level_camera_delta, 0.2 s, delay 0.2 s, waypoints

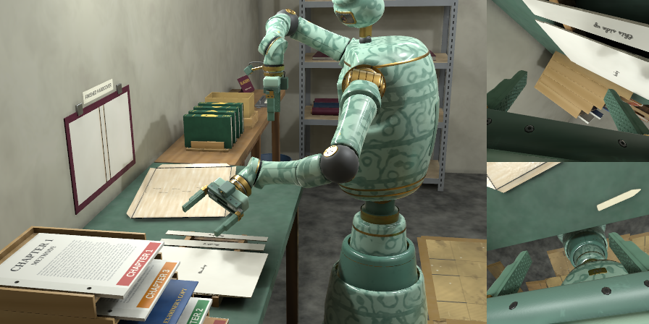R 85 468 1925, 0 100 0, 20 0 98, 110. L -124 640 1484, -70 38 -61, 71 32 -62, 110. Base. Camera 749, -1 31 95, 100 3 0

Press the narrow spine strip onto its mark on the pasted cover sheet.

R500500500 L521513494541486494500 B500500500
